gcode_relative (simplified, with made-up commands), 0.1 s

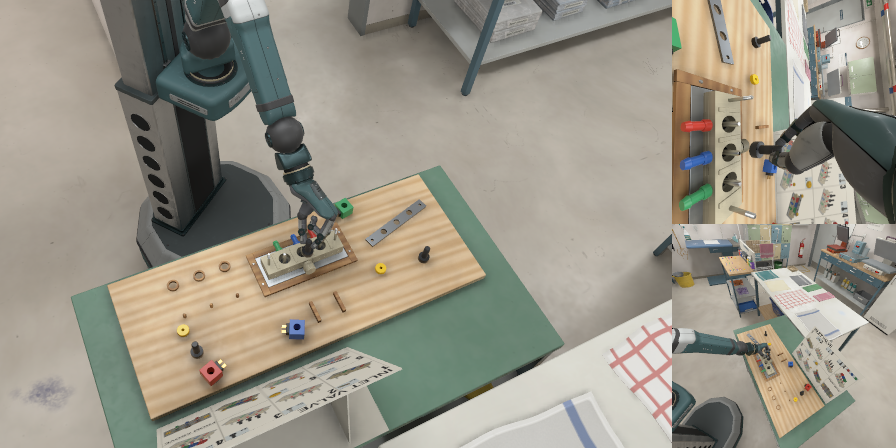R 532 -351 129, 4 -55 -83, 100 -1 5, 2, tips 15 33 124, 17 57 126, 6 44 63. Base. Camera 791 -979 1264, -17 51 -84, 90 44 8

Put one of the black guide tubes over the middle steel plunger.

G91 G1 X-4.0 Y2.8 Z-1.0 A0.0 B0.0 C0.0 S0.0
